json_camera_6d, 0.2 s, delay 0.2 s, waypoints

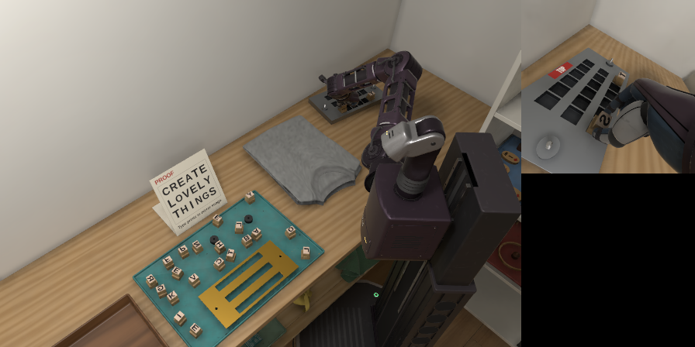R 316 -263 1789, -10 47 88, 85 -41 32, 11, tips 14 22 105, 13 54 106, 5 37 54, -9 35 48, -18 35 43. Base. Camera 1246, 1 -65 -76
{"arm": {"position": [0.316, -0.263, 1.789], "rotation": [-0.511, -0.780, 0.360, 0.853, -0.412, 0.320], "gripper": 0.011, "thumb": [0.014, 0.022, 0.105], "index": [0.013, 0.054, 0.106], "middle": [0.005, 0.037, 0.054], "ring": [-0.009, 0.035, 0.048], "little": [-0.018, 0.035, 0.043]}, "base": [0.000, 0.000, 0.000]}

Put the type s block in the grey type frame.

{"arm": {"position": [0.316, -0.258, 1.795], "rotation": [-0.512, -0.780, 0.359, 0.853, -0.413, 0.319], "gripper": 0.000, "thumb": [0.015, 0.031, 0.103], "index": [0.014, 0.045, 0.103], "middle": [0.005, 0.037, 0.054], "ring": [-0.009, 0.036, 0.048], "little": [-0.018, 0.034, 0.044]}, "base": [0.000, 0.000, 0.001]}
